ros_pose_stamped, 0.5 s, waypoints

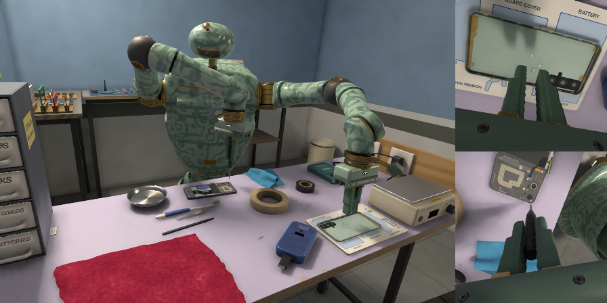R 450 60 101, 1 -1 -100, -64 -77 0, 11. L 691 351 53, 8 1 -100, 39 -92 2, 12. Base. Camera 1282 -34 419, -94 9 -34, 8 100 5
right_pose: {position: {x: 0.4499, y: 0.0600, z: 0.1008}, orientation: {x: 0.940, y: -0.341, z: 0.007, w: 0.003}}
right_gripper: {position: 0.0111}
left_pose: {position: {x: 0.6913, y: 0.3514, z: 0.0530}, orientation: {x: 0.979, y: 0.202, z: 0.041, w: 0.003}}
left_gripper: {position: 0.0124}
base: {forward: 0.0000, left: 0.0000, turn_left: 0.000}

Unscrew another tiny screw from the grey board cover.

right_pose: {position: {x: 0.4517, y: 0.0599, z: 0.1005}, orientation: {x: 0.603, y: -0.798, z: 0.007, w: -0.001}}
right_gripper: {position: 0.0000}
left_pose: {position: {x: 0.6913, y: 0.3514, z: 0.0528}, orientation: {x: 0.979, y: 0.202, z: 0.041, w: 0.003}}
base: {forward: 0.0000, left: -0.0001, turn_left: 0.000}
